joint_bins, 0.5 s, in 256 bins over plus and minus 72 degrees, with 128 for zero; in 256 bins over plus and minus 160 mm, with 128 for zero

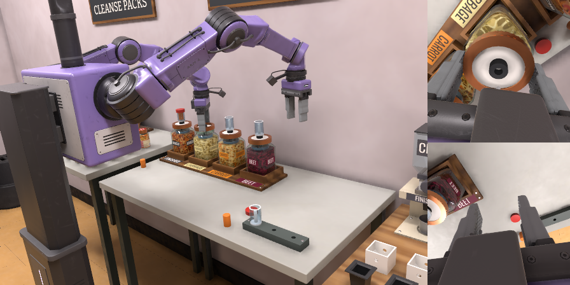R joints 128 27 19 65 -10 -82 44, 616 -360 262, 0 0 -100, -28 -96 0, 51. L joints 115 -16 -2 55 29 -71 154, 635 118 165, 0 0 -100, 82 58 0, 87. Torso joints 800. Base. Camera -442 -1056 593, 66 69 -30, 70 -71 -9

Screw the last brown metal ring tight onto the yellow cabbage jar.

128 128 128 128 128 128 128 138 127 128 128 127 128 128 127 222 128 128 128 128
